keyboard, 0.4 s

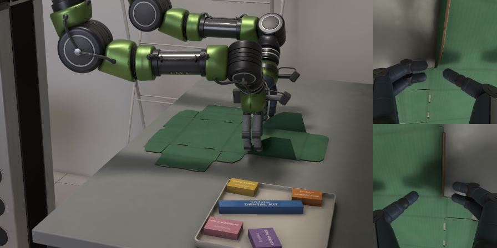R 174 527 1318, 13 99 9, -25 12 -96, 57, tips 0 -37 137, 12 38 138, -12 36 138. L 217 531 1489, 3 99 -13, -30 -12 -95, 25, tips 0 22 130, 12 -20 130, -12 -21 131. Base. Camera 558, 1 35 94, 100 -2 0

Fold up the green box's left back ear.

R> a52 r6 w26 k2 e1 j1 z5 thumb 0 -2 0 L> a11 f23 w51 i1 j3
